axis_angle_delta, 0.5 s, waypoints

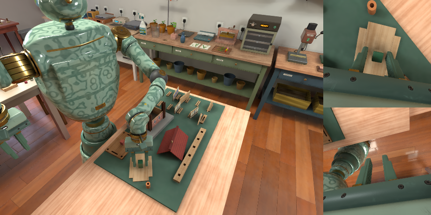R 374 -360 277, -1 0 -100, 24 -97 0, 24. L 532 -50 39, 26 -23 -94, -65 -76 0, 40. Base. Camera 894 -297 710, -53 55 -64, 72 70 1

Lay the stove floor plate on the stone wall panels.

right position: 0.0 0.0 0.1
left position: 0.0 0.0 0.2; gripper: 0.0
base: 0.0 0.0 0.0
